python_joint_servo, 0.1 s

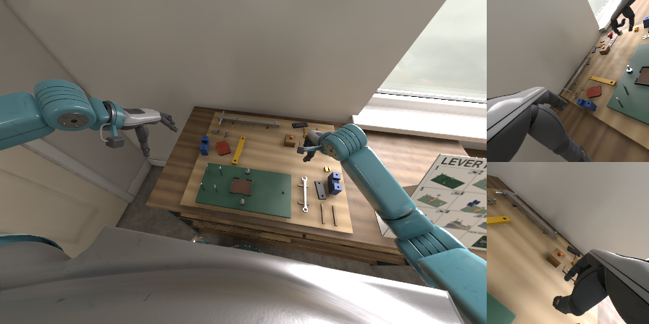R joints 34 27 -39 108 16 -82 44, 513 -158 95, 0 4 -100, 100 0 0, 21, tips 15 22 124, 15 72 125, 6 43 74. L joints 29 86 -33 131 63 -52 30, 410 320 198, 0 0 -100, -94 34 0, 96, tips 15 12 123, 21 -106 124, 4 -106 125. Torso joints 327. Base. Camera 130 11 588, 53 9 -84, 17 -99 0
right.servo_j([0.601, 0.472, -0.682, 1.887, 0.282, -1.437, 0.765])
right.gripper.move(0.021)
right.move_thumb(0.015, 0.022, 0.124)
right.move_index(0.015, 0.072, 0.125)
right.move_middle(0.006, 0.043, 0.074)
left.servo_j([0.505, 1.499, -0.568, 2.291, 1.095, -0.904, 0.528])
left.gripper.move(0.096)
left.move_thumb(0.015, 0.012, 0.123)
left.move_index(0.021, -0.106, 0.124)
left.move_middle(0.004, -0.106, 0.125)
torso.move(0.327)
base.move(0.000, 0.000, 0.000)

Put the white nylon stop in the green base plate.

right.servo_j([0.635, 0.535, -0.626, 1.783, 0.370, -1.350, 0.670])
right.move_thumb(0.015, 0.021, 0.124)
right.move_middle(0.006, 0.043, 0.075)
left.servo_j([0.506, 1.499, -0.568, 2.291, 1.095, -0.906, 0.529])
